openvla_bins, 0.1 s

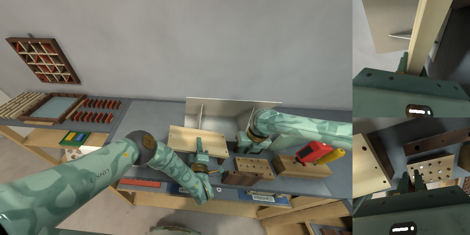R 303 156 571, 1 70 72, 100 6 -7, 17. L 104 115 604, 7 -72 69, -15 68 72, 18. Base. Head 5 46. Camera 625, 0 -70 -72

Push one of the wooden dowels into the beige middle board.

128 128 128 128 128 128 38 128 130 130 128 128 128 1 128 128 128 128 128
